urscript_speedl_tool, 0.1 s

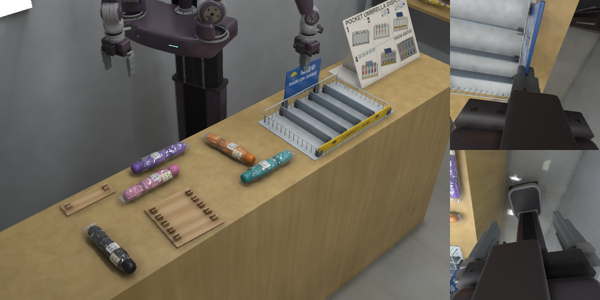R -393 1068 1776, 0 100 0, -88 0 47, 94. L 307 1162 1937, -2 100 -2, -64 0 77, 4. Base. Camera 2277, 0 63 77, 100 1 0

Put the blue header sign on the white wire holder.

speedl(in_tool([0.000, 0.000, 0.000, 0.00, 0.00, 0.00]), a=5) # right
rq_move(0) # right
speedl(in_tool([0.010, 0.000, 0.011, -0.01, -0.07, -0.01]), a=5) # left
rq_move(255) # left
set_base([0.000, 0.000, 0.00])
